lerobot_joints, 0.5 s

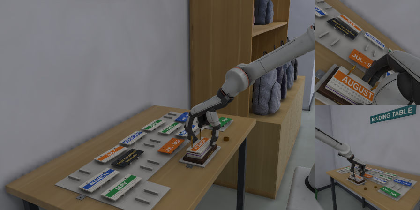R joints 3 -13 135 -3 25 -10, 519 1 50, 0 2 -100, 100 -5 0, 54, tips 21 28 177, 33 103 178, 9 104 178, -14 61 79, -31 60 72. Torso joints 376. Base. Camera 137 1026 542, 47 -83 -30, -88 -48 -5
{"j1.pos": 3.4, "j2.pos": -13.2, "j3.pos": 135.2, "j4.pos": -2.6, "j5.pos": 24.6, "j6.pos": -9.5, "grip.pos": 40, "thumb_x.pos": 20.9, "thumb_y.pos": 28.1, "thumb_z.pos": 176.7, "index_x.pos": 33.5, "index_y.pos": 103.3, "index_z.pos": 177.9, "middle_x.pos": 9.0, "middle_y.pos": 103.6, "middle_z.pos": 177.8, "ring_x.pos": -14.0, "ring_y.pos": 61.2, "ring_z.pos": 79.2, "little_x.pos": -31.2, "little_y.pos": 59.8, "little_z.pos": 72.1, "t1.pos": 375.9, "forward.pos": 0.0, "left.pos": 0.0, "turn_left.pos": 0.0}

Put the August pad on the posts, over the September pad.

{"j1.pos": 3.5, "j2.pos": -12.9, "j3.pos": 135.5, "j4.pos": -1.9, "j5.pos": 23.9, "j6.pos": -10.1, "grip.pos": 29, "thumb_x.pos": 21.3, "thumb_y.pos": 33.7, "thumb_z.pos": 176.3, "index_x.pos": 33.3, "index_y.pos": 100.3, "index_z.pos": 177.6, "middle_x.pos": 8.9, "middle_y.pos": 100.8, "middle_z.pos": 177.6, "ring_x.pos": -14.2, "ring_y.pos": 61.6, "ring_z.pos": 78.9, "little_x.pos": -30.2, "little_y.pos": 59.2, "little_z.pos": 72.6, "t1.pos": 375.9, "forward.pos": 0.0, "left.pos": 0.1, "turn_left.pos": 0.0}
